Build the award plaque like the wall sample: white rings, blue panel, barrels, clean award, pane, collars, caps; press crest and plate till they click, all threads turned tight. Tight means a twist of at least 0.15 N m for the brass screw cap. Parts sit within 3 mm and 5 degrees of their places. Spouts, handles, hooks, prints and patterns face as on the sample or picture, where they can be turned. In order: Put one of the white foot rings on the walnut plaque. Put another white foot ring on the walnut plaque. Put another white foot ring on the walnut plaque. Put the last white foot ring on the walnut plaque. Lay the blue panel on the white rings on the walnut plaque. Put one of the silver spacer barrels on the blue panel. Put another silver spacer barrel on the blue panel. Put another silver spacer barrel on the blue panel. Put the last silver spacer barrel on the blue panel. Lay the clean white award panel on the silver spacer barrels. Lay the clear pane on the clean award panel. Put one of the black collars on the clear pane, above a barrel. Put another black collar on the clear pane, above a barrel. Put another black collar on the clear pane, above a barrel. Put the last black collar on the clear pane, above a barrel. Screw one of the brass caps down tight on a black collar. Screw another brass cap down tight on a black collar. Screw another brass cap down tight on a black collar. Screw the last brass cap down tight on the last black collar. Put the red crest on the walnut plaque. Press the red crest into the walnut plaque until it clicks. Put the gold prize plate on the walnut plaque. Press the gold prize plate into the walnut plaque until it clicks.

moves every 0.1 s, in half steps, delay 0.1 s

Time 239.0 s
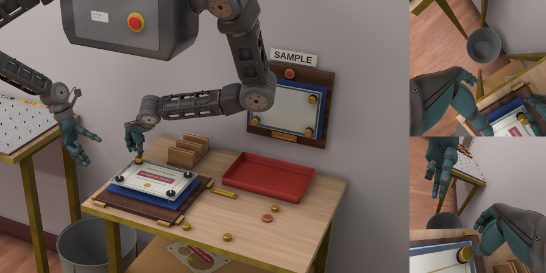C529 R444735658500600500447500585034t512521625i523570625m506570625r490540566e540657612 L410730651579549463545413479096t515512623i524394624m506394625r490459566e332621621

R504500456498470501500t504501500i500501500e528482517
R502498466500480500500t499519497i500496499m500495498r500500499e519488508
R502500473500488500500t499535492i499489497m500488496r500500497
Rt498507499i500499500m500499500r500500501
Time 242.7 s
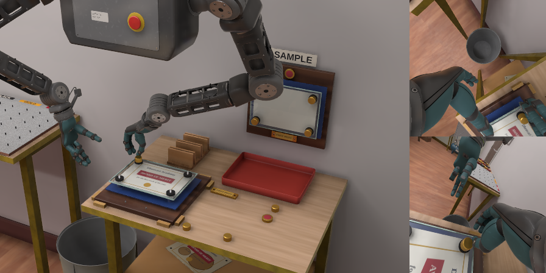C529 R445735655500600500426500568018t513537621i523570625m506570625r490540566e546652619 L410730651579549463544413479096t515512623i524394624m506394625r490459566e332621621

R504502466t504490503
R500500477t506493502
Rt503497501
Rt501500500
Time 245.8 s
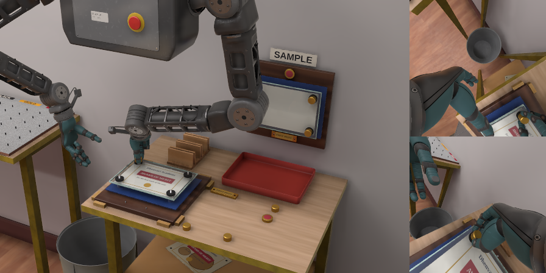C529 R447736648500600499501501600014t513533624i524561625m505562625r490543556e531663593 L410730650579549463545413479096t515512623i524394624m506394625r490459566e332621621

R501500502500504500500m500484492
hold
hold
R500500503t508533484
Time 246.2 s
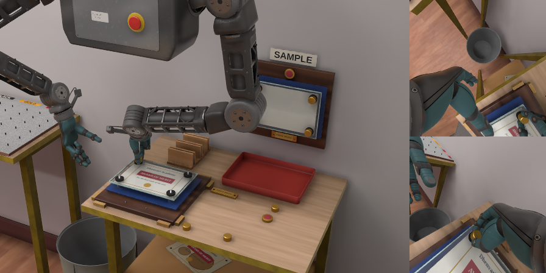C529 R447736648500600500504500600014t514533624i525562625m507563625r490543556e529663592 L410730650579549463545413479096t515512623i524394624m506394625r490459566e332621621

hold
R500500503498502501500
R498500501500514500500
R498500501500530500500
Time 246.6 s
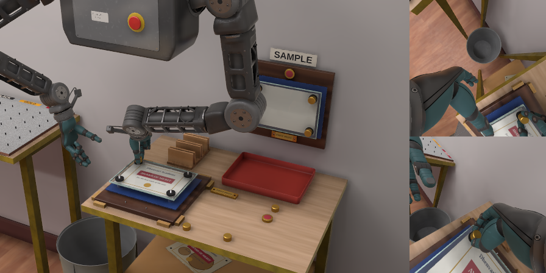C529 R447736648499600500505500600014t515532624i525562625m507562625r490543556e529663592 L410730650579549463545413479096t515512623i524394624m506394625r490459566e332621621

R498500501499552498500e445508484
R501500502497568500500
R501500502497566500500
R502500499500550500500
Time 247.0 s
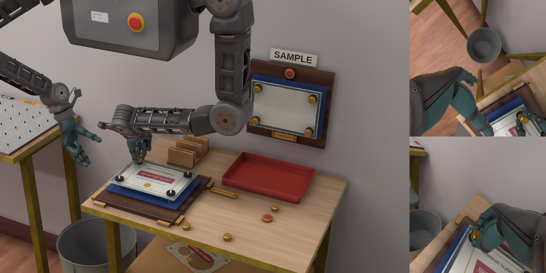C529 R447736648500600500541500591015t513532624i524561625m508564625r490543556e520665589 L410730650579549463545413479096t515512623i524394624m506394625r490459566e332621621

R502500499500528500500
Rt511533484i497486494m497482491
R502500499497504500500
hold
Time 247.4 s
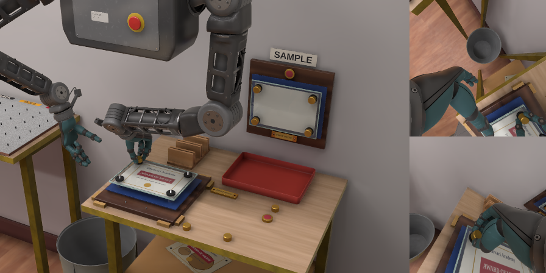C529 R447736648500600500556500583014t513533624i525561625m506563625r490543556e512665587 L410730650579549463545413479096t515512623i524394624m506394625r490459566e332621621

Rt510535482i496482493m499482491
Rt510537481m499481491
Rt510537480i496481492
Rt507527488i497486495m501487494
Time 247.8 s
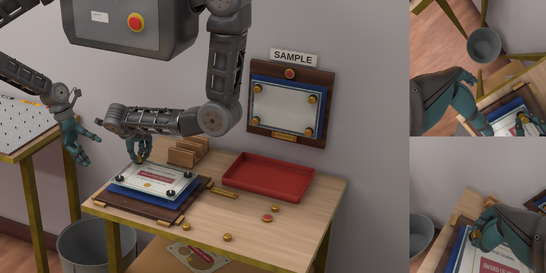C529 R447736648500600500556500583013t515534623i525562625m503561624r490543556e512665587 L410730650579549463545413479096t515512623i524394624m506394625r490459566e332621621

R501498502t502508498i499496499m502497499
Rt500498500i500501500m502503500
R501498504t499497500i499503500m501505500
R501498504500496500500t500494500i499505500m500507500
R501500502500476500500t500493500i499507500m501507501r500498505
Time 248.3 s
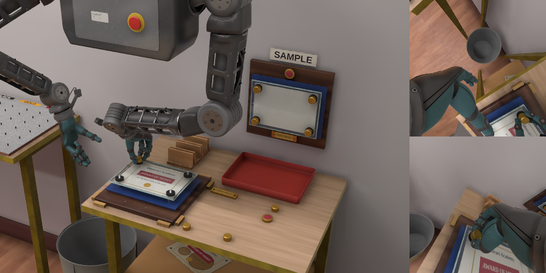C529 R447736648500600499557501582018t515530624i525564625m505563624r490543556e512665587 L410730650579549463545413479096t515512623i524394624m506394625r490459566e332621621

R500500500500450500500t501494500i499503500m501503501r500497506e559498515
R502500499500418500500t500497500r500498506
R501500502501396502500t500500501m501500500r500500505e614484544
R503500500501384502500
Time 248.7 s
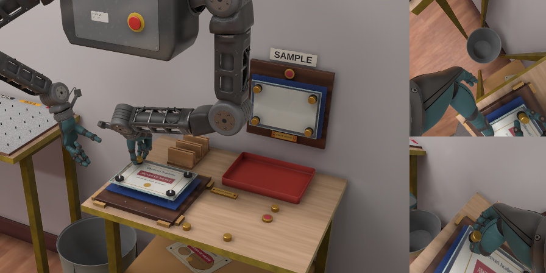C529 R447736649500600500528500596030t515524624i524569625m505569625r490540562e522664590 L410730650579549463545413479096t515512623i524394624m506394625r490459566e332621621

R503500500498388501500t500507500i500494500m501493500r500500503e607466574
R500498500498408501500t500506499i500499500m500498500r500500501
R500498500500432503500t502519495i499492498m500491497r500500498
R499500498500464503500t500499500i500496500m500495500r499500500
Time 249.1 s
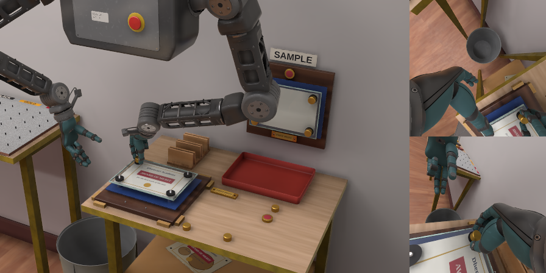C529 R447736649500600500457500590022t515528624i524565625m506565625r490540566e542659602 L410730650579549463544413479096t515512623i524394624m506394625r490459566e332621621

Ri500497501m500499501r500500501
Rt500511497i499496499m499495498r500500501
Rt503530488i498490496m499490494r500500497
R500500500500502500500t505540480i497483492m499483490
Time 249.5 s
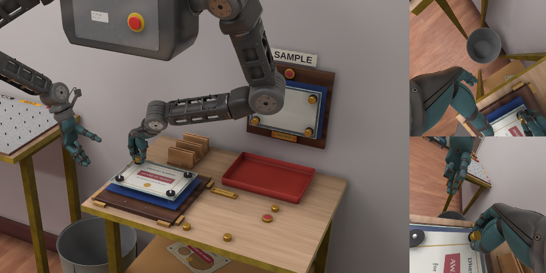C529 R447736649499600500443500582018t515529624i524563625m506562625r490540566e545657606 L410730650579549463545413479096t515512623i524394624m506394625r490459566e332621621

R498498501500504500500t506537481m499481490r500500497
R498498501500514500500t506537481i497481492m499479490r500500497
R500498503500524500500i498482493m500480490e484510482
R498498501500530500500i498480493m502484492r500501497
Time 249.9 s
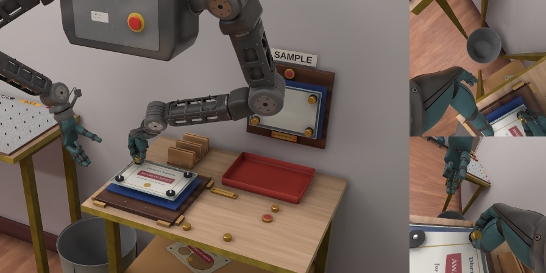C529 R447736648499600500446500584013t513533623i523563624m503560624r490540562e544657605 L410730650579549463545413479096t515512623i524394624m506394625r490459566e332621621

R498498501500532500500i497480492r500501497
R497498500499532498500
R497498500497528500500t509536482r500501498
R498498501498518501500
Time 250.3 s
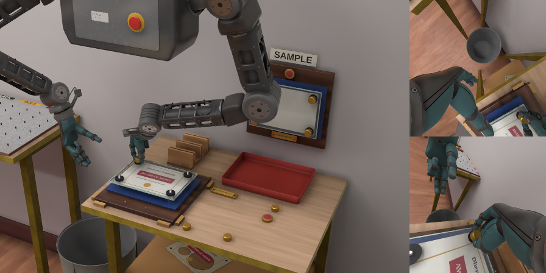C529 R447736649500600500465500594012t511534623i525562625m504560624r490541558e540660599 L410730650579549463545413479096t515512623i524394624m506394625r490459566e332621621

R498498501500508500500
Rt511535483i495483493r500501499
hold
hold
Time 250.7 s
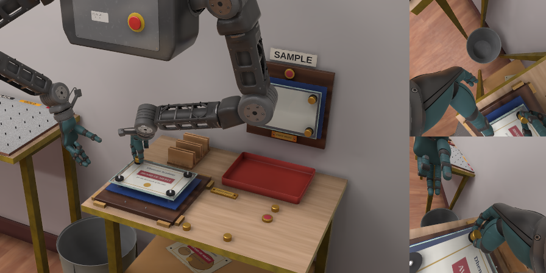C529 R447736649500600500472499596012t511534623i525562624m504560624r490542557e538661597 L410730650579549463545413479096t515512623i524394624m506394625r490459566e332621621

hold
Rt511535483i497480492
R500498500498504501500
R500498500498512501500t511536482
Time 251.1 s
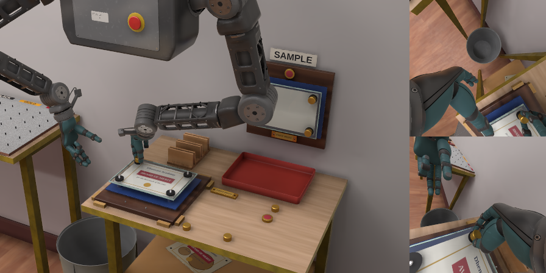C529 R447736649500600500472499596013t512533623i523563625m504560624r490543556e538661597 L410730650579549463545413479096t515512623i524394624m506394625r490459566e332621621

R500498500499520498500
R500498500499524498500
R500498500500524500500e478506491
R500498500500524500500
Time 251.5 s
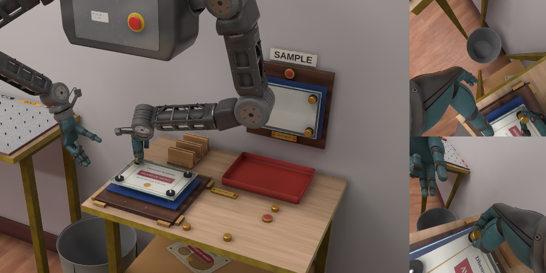C529 R447736649500600500482500598013t513533623i522563625m504560624r490543556e535662595 L410730650579549463545413479096t515512623i524394624m506394625r490459566e332621621

R498498501499524498500
R498498501497524500500
R498498501498520501500
hold
